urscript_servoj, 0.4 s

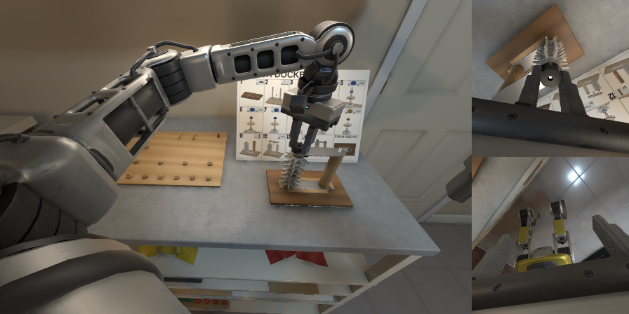R joints 108 35 -66 113 -61 114 -93, 319 -121 288, 0 0 -100, 0 -100 0, 110. L joints 96 30 -83 87 -85 100 -137, 484 122 160, 0 0 -100, 27 96 0, 25. Torso joints 411. Base. Head 35 40. Camera 110 49 414, 63 44 -64, 57 -82 0
servoj([1.8782, 0.6131, -1.1458, 1.9701, -1.0637, 1.9953, -1.6172]) # right
rq_move(0) # right
servoj([1.6744, 0.5192, -1.4442, 1.5207, -1.4901, 1.7503, -2.3970]) # left
rq_move(197) # left
set_torso([0.411])
set_base([0.000, 0.000, 0.0000])
set_head([0.6123, 0.6967])

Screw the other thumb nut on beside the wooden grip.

servoj([1.6779, 0.5183, -1.4424, 1.5218, -1.4863, 1.7539, -2.4020]) # left
rq_move(153) # left
set_base([0.000, 0.000, -0.0001])
